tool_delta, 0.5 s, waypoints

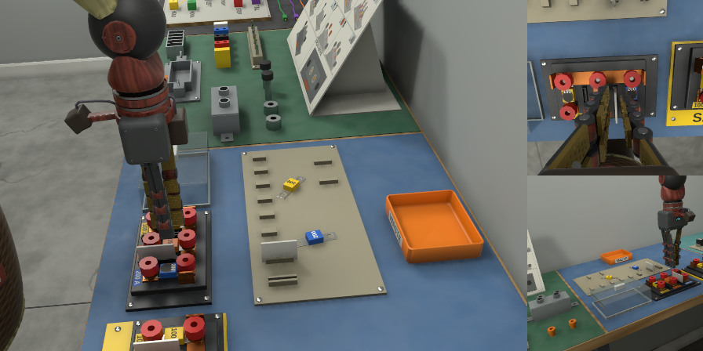R -154 490 600, 1 100 1, 8 1 -100, 14. Camera 583, -2 57 82, 100 4 0

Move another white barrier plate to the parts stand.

R480500516500499500500
